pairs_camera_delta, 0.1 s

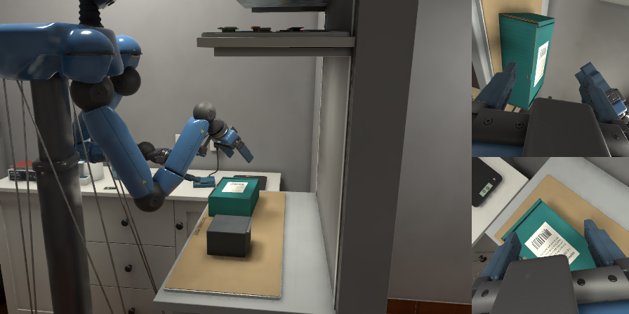R 13 -5 1461, 51 62 60, 65 17 -74, 94. L -138 39 1557, 96 27 -11, 23 -93 -29, 94. Base. Camera 562, 0 -97 -25

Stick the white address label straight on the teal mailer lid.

done
